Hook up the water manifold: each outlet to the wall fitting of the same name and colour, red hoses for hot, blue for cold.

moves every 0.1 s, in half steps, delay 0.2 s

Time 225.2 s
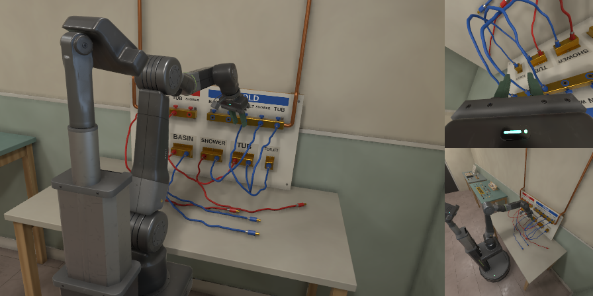C520 R526595572533588535428499570037e462535475

R494568380500542500500
R499576384500544500500
R499582390498544500500
R501586396498544500500
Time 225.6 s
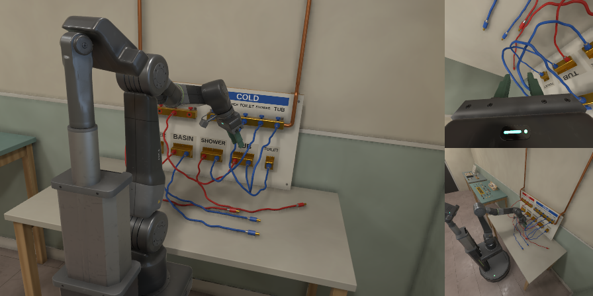C520 R525609545543588523454499589037e456533457

R504592402500544500500
R506600409500544498500
R508610429500542498500
R511618453500542498500
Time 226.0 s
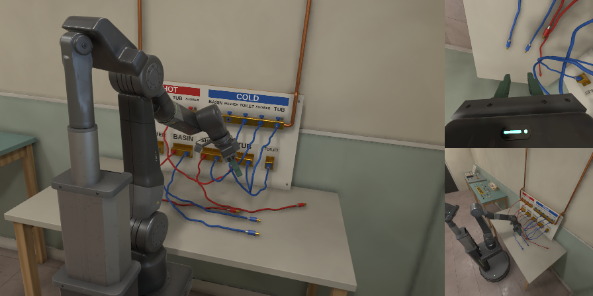C520 R525629523548587508486499599037e453533451

R513612491500534500500
R515600521500526500500
R516580525500518498500
R517560517500510498500
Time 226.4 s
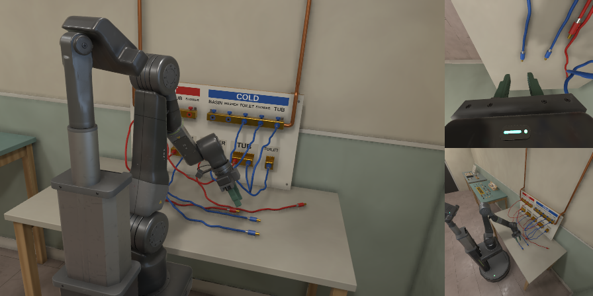C520 R528653516549587494513500599037e461534467

R516548507
R518542503502502500500
R516534499
R512524497
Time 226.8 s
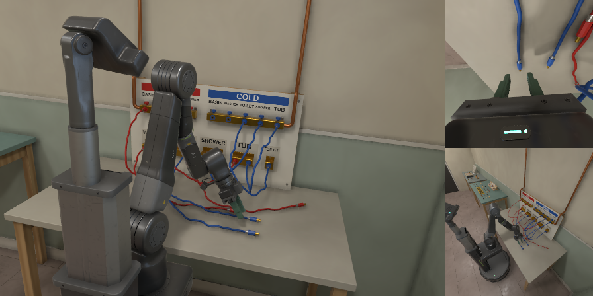C520 R532667519549586490520500598037e471539485

R506512498500500500500
R502504498
hold
hold
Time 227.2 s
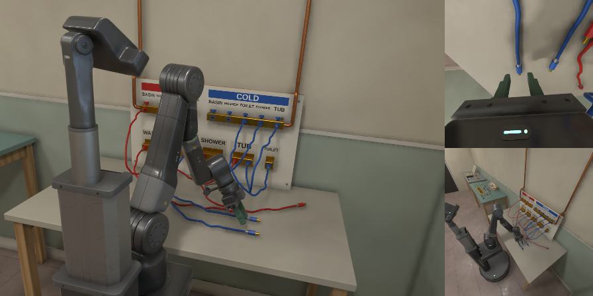C520 R534671519549587490521500598037e476542490

R504504498
R508512497
R514524495500502500500
R520534495
R524538494
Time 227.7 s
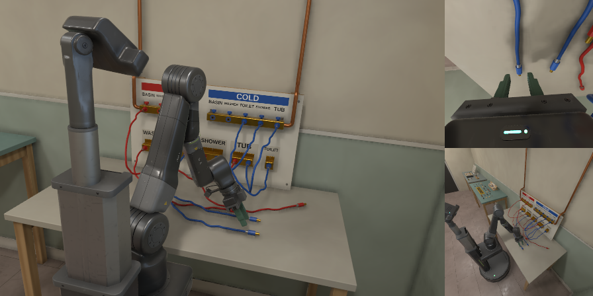C520 R536673519549587490521500598037e477543491

R522536495
R516526495
R510516495500500500464
R504508498
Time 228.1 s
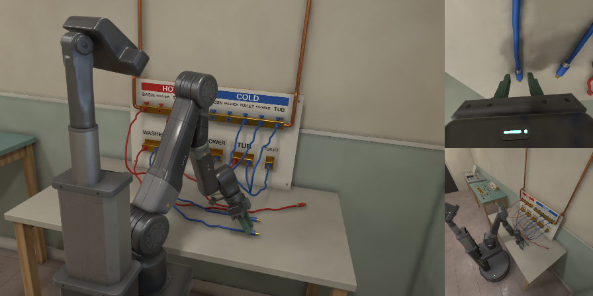C520 R541681518549587489522500598037e486547497

hold
hold
R500500498
hold
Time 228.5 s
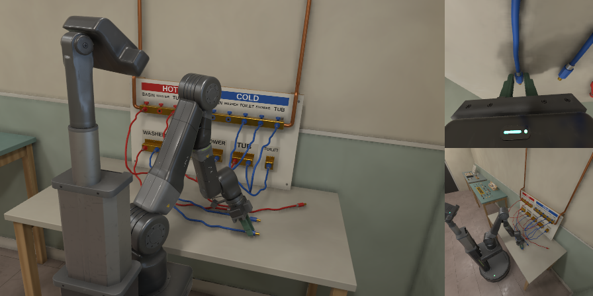C520 R542683517549587489522500598017e489549498

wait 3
R498488498500498500500
R496472496500494500500
R490446497500490500500
R484424499500484500500
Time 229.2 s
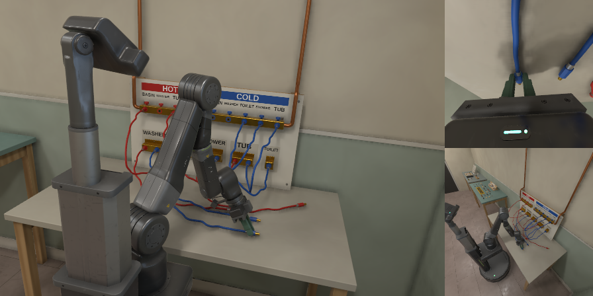C520 R542682517549587490521500598016e488549497

R476400502500476500500
R472384500500468500500
R466378500500462500500
R462380502500460500500
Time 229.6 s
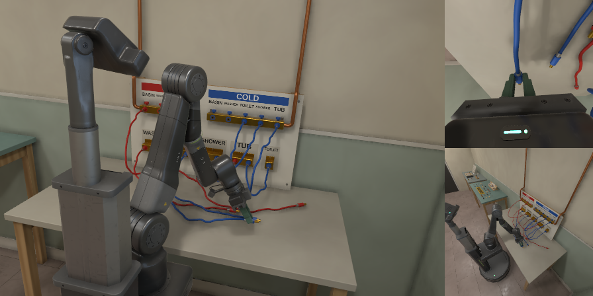C520 R539667517550587496509500600016e475540484

R457384519500458500500
R456388537498458500500
R456394557498462500500
R455402573500464500500
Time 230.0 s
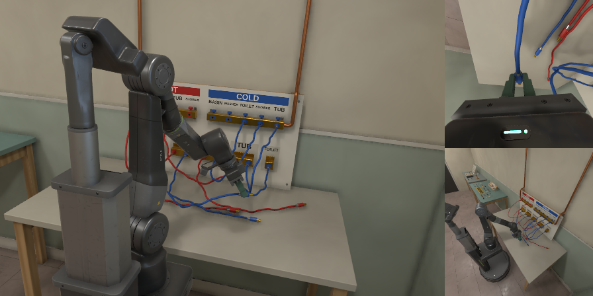C520 R531640519549587511479499598016e457533457

R455410585500468500500
R456418593500470500500
R456426599500470500500
R456430603500470500500
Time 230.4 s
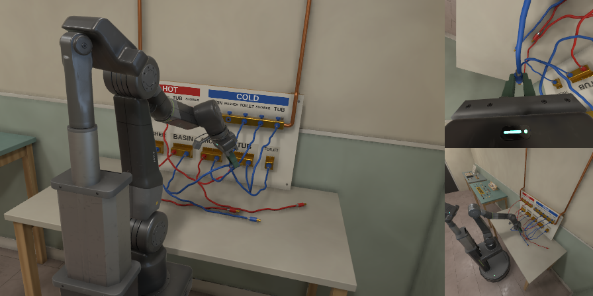C520 R521619533544586523454500589016e452533447

R457436607500470502500
R455440607500468502500
R453448611502464500500
R449458613502460500500
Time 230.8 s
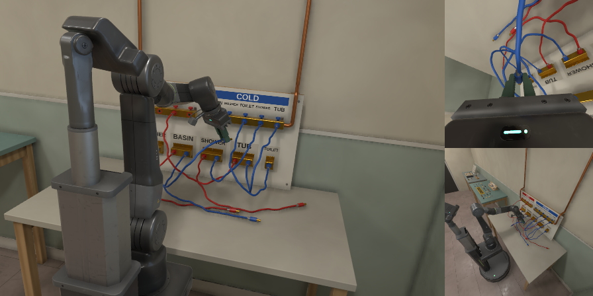C520 R511603556538587532435500576016e454533454

R449472617500456500500
R449484619500452500500
R457510615502456502500
R469530604502462502500
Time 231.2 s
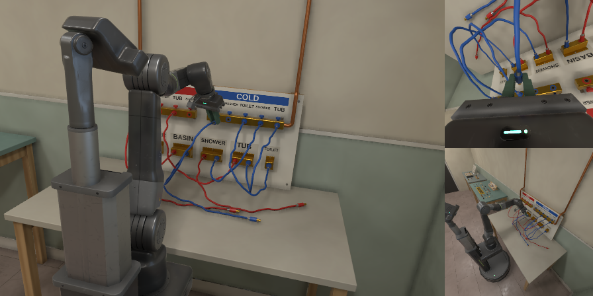C520 R500594581527587542416500554016e456534469

R483540585502470500500
R494538565502480500500
R501526550502490500500
R505512542500496500500
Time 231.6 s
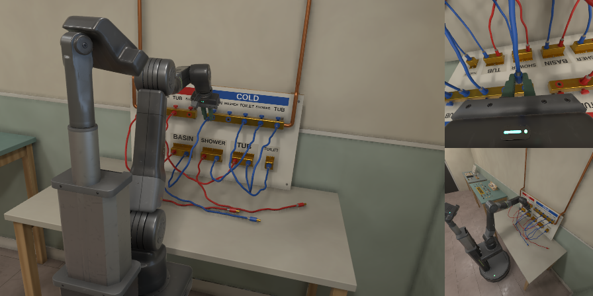C520 R493599604513587548404500527016e458539488

R506504532
R505500520
R505496510
R502498504
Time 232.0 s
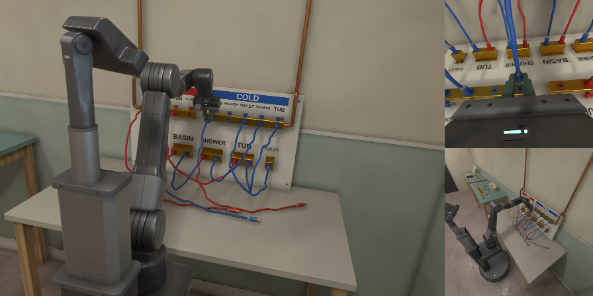C520 R494603614511587548402500522016e460543497

R500498502
hold
hold
R500498498
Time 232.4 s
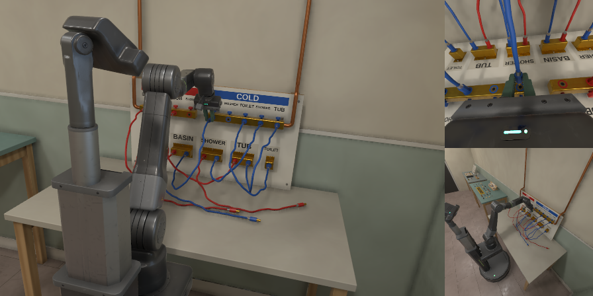C520 R494603616511587549402500522016e460544499

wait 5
R502498496
hold
hold
hold
R500498500
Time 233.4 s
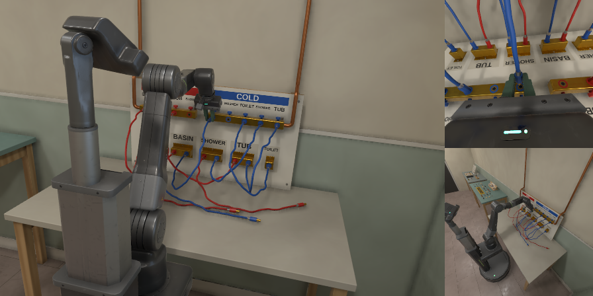C520 R495603616511587549402500522016e460544499

R500498504
R503500508498498502500
R503500508
R503500508
R501496508
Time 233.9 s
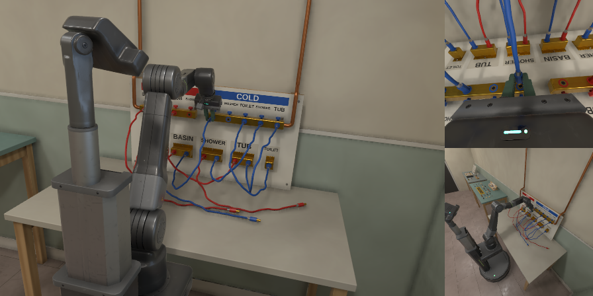C520 R495603617510587548402500522016e460544501

R501498508498500500500
R501498510
R501498510
R503498508
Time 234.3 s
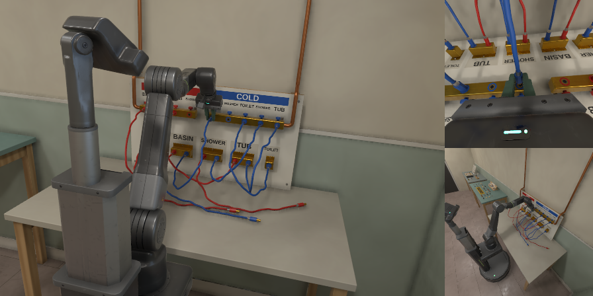C520 R495603619510587547402500521016e461546503

R503498508
R503498508
R503498510502500500500
R503500510
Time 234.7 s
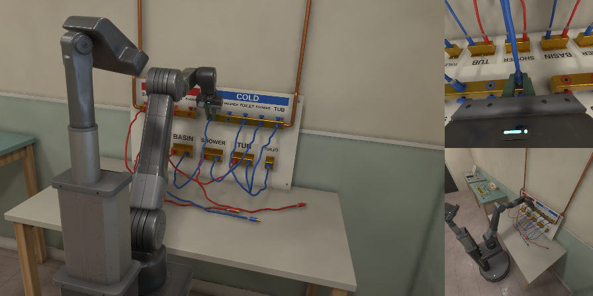C520 R496603622510588547402499521016e461547506

R505500514
R505500516
R505502518
R505502518504500498500
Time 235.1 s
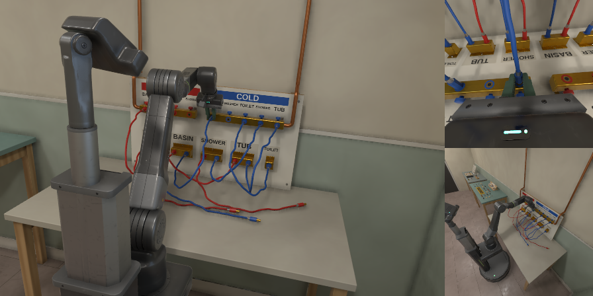C520 R496603623509588547402499521016e462548508

R505504522
R508504526
R508506530
R508506532
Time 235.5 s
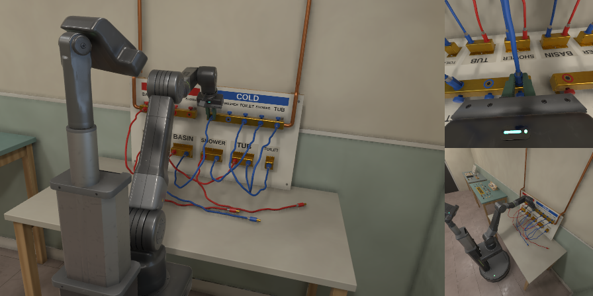C520 R496603624509588546402500520016e462549510

R508506534
R508506534
R502504504500500500500
hold
